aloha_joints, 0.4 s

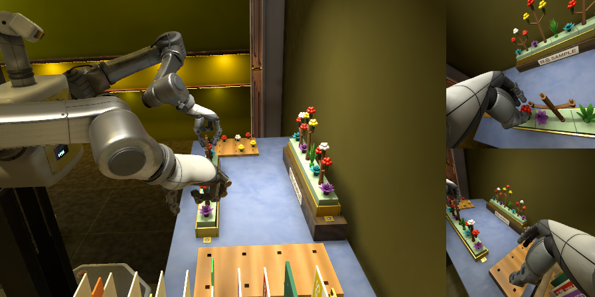R joints 120 101 -118 114 127 -39 1, 569 -386 230, -6 33 -94, 91 40 8, 69, tips 12 9 134, 26 93 136, 7 93 135, -11 43 71. L joints 99 49 -92 131 66 -94 132, 571 89 147, 0 0 -100, -88 -47 0, 21, tips 15 -32 134, 25 -69 136, 7 -69 135, -11 -43 71. Torso joints 628. Base. Camera 640 -918 586, -2 91 -42, 100 0 -5
[1.728, 0.863, -1.600, 2.290, 1.157, -1.647, 2.295, 0.20, 0.015, -0.032, 0.134, 0.025, -0.069, 0.136, 0.007, -0.069, 0.135, -0.011, -0.043, 0.071, 2.093, 1.765, -2.058, 1.996, 2.213, -0.688, 0.022, 0.66, 0.012, 0.009, 0.134, 0.026, 0.093, 0.136, 0.007, 0.093, 0.135, -0.011, 0.043, 0.071, 0.628, 0.000, 0.000, 0.000]

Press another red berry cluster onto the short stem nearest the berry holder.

[1.739, 0.874, -1.588, 2.291, 1.173, -1.649, 2.283, 0.20, 0.015, -0.032, 0.134, 0.025, -0.069, 0.135, 0.007, -0.069, 0.136, -0.011, -0.043, 0.071, 2.093, 1.766, -2.059, 1.996, 2.212, -0.688, 0.022, 0.66, 0.011, 0.008, 0.134, 0.026, 0.093, 0.136, 0.007, 0.093, 0.135, -0.011, 0.044, 0.071, 0.628, 0.000, 0.000, 0.000]
